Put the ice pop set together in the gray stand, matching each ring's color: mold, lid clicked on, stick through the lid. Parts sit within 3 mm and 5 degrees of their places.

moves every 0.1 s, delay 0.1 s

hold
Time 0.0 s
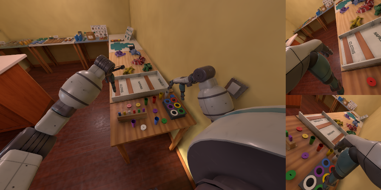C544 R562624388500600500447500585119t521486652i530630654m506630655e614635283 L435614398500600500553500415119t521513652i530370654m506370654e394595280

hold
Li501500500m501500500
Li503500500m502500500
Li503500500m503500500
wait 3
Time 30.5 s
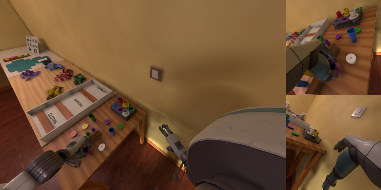C544 R536666316479582553470443576119t521486652i530630654m506630654e596609165 L408665297500600500512500401027t522466653i534419654m509418654e356597170

L503480506500499500500
L507474516e497502520
L513473528500499500500e500510534
L519477539500498500500e505520547
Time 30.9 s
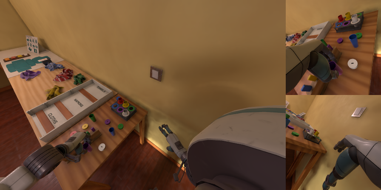C544 R536666316479582553470443576119t521486652i530630654m506630654e596610165 L410656302500600500513500401027t522467653i534420654m509418654e355597174

L521482545
L523487548500498500500
L523489549500498501500
L523493549500498501500
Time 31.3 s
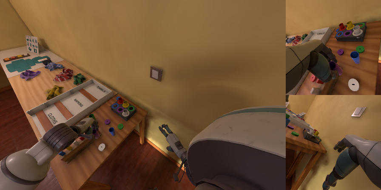C544 R536666316479582553470443576119t521486652i530630654m506630654e596610165 L419649321501600500516500401027t522467653i534420654m509418654e358606196

L523496549500498501500e520515556
L524498549501498500500e521512554
L524499549501498500500e524510552
L523500548501497500500e526508550
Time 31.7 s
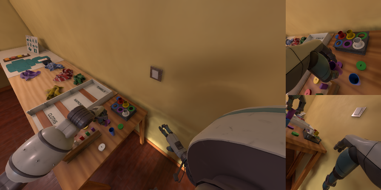C544 R536666316479582553470443576119t521486652i530630654m506630654e596609165 L429647342500600500519499402027t522467653i534420654m509418654e367613221

L523498549501497501500
L524500549501498501500
L523500549501498500500
L521501545501498500500e526498540
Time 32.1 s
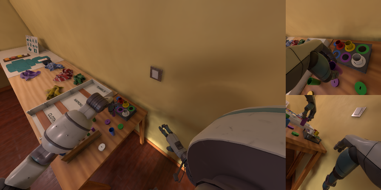C544 R536666316479582553470443576119t521486652i530630654m506630654e596610165 L439647364500600499522499403027t522467653i534420654m509418654e379616243

L518501539
L513503529501499501500
L509505519501499500500
L504505508
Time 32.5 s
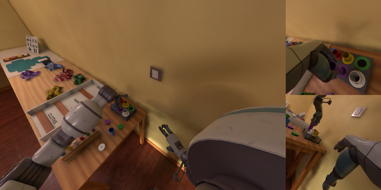C544 R536666316479582553470443576119t521486652i530630654m506630654e596610165 L446648379500600499524499403027t522467653i534420654m509418654e389615258

hold
hold
hold
hold
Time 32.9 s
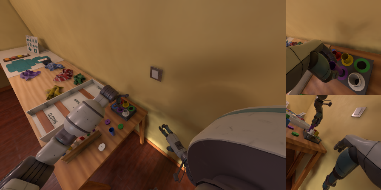C544 R536666316479582553470443576119t521486652i530630654m506630654e596609165 L447648380500600500525500403027t522467653i534420654m509418654e391615259

L500500501
L500504501
L500510500499500499500
L500517499
L500521500
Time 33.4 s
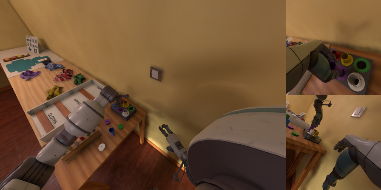C544 R536666316479582553470443576119t521486652i530630654m506630654e596609165 L447651380501600499525499403027t522467653i534420654m509418654e391616259

L500523500
L500521500e501505496
L500516499t501493498i499504499m500503499e500502497
L500509500t499500500i500501500m500501500
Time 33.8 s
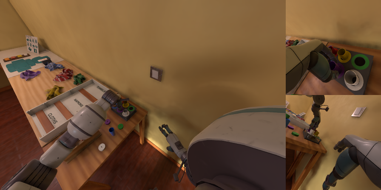C544 R536666316479582553470443576119t521486652i530630654m506630654e596609165 L447660380501600499525499403027t522467653i534420654m509418654e393619257

L500505500t500501500i500499500m500499500
hold
Lt501500500i500498500m500498500
Lt500501500i500498500
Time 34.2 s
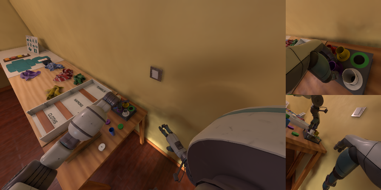C544 R536666316479582553470443576119t521486652i530630654m506630654e596610165 L446663380501600499525499403030t522469653i534419654m509417654e393619257

Lt500505500i500495500m500495500
Li500494500
Lt500503500
hold
